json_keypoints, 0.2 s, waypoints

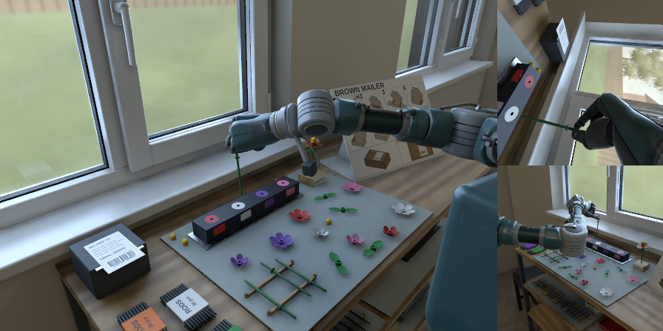R 660 61 1011, 82 -6 -56, 13 99 8, 0, tips 15 39 125, 16 54 126, 6 45 65, -10 42 58, -22 41 53. Base. Camera -43 375 1329, 82 -40 -42, -45 -89 -3
{"arm": {"points": [561.6, 68.3, 1078.5, 659.1, 51.3, 1009.9, 661.6, 71.1, 1011.5], "thumb": [14.9, 39.3, 125.0], "index": [16.2, 53.7, 126.2], "middle": [6.0, 44.6, 64.5], "ring": [-10.3, 41.5, 57.8], "little": [-21.5, 41.1, 52.5]}, "base": [0.0, 0.0, 0.000]}

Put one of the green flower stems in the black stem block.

{"arm": {"points": [560.4, 69.1, 1055.1, 661.4, 50.6, 992.1, 664.2, 70.4, 993.9], "thumb": [16.6, 48.6, 122.2], "index": [17.5, 44.2, 123.1], "middle": [6.0, 44.6, 64.4], "ring": [-9.7, 41.0, 58.3], "little": [-21.0, 41.0, 52.5]}}
